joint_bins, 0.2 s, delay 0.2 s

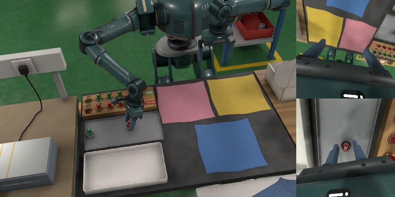R joints 98 59 -115 101 -104 80 -61, 468 -365 44, 7 -27 -96, -96 -28 1, 40. L joints 120 17 -91 88 -62 98 -107, 416 23 315, 0 0 -100, 0 -100 0, 110. Torso joints 366. Base. Camera 1358 -334 1097, -70 5 -72, 15 99 -7

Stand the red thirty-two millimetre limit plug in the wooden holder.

128 128 128 127 130 128 126 82 128 128 128 128 128 128 128 255 128 128 128 128
